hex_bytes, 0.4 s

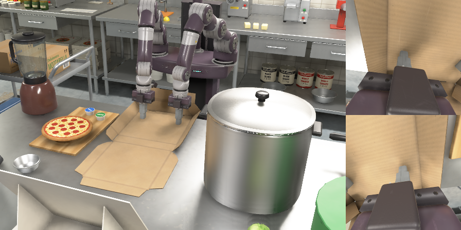R -131 805 1594, -4 99 -11, -94 0 34, 0. L 34 805 1540, -4 99 -10, -94 0 33, 0. Base. Camera 1681, 0 45 89, 100 -1 0

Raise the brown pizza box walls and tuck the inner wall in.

80D80677D8047F97E4FFF8067F978380B801816FFF800800800
